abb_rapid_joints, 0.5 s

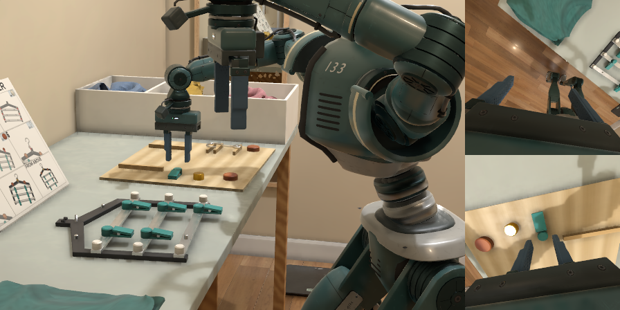R joints 59 97 -73 100 91 -76 -64, 328 -544 56, 0 0 -100, 92 -39 0, 39. L joints 145 63 -115 103 -61 109 -140, 371 330 346, 0 0 -100, 0 -100 0, 110. Torso joints 346. Base. Camera 585 1377 556, -20 -95 -25, -98 20 2
T_ROB_R: MoveAbsJ [58.7,97.2,-72.7,99.8,91.4,-75.8,-63.9], vmax, fine, tool0;
T_ROB_R: g_MoveTo 39.3;
T_ROB_L: MoveAbsJ [145.5,63.0,-114.7,103.5,-60.6,109.3,-139.9], vmax, fine, tool0;
T_ROB_L: g_MoveTo 110.0;
Set_torso [346.2];
Set_base [0.0,0.0,0.0];

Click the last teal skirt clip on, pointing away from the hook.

T_ROB_R: MoveAbsJ [56.7,95.9,-74.7,98.7,90.5,-71.8,-63.8], vmax, fine, tool0;
Set_base [-0.1,-0.1,0.0];
